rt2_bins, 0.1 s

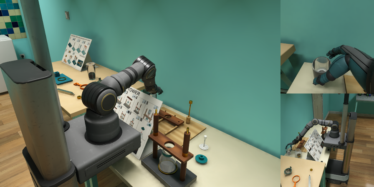R 646 289 88, 17 62 -77, 97 -26 0, 75, tips 13 -4 104, 18 83 105, 3 83 105. Base. Camera -269 -590 708, 60 67 -44, 74 -67 -1

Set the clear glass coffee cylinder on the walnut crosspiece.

0 128 129 127 128 128 128 16 128 128 128 128 128 128 128 128 128 128 128 128
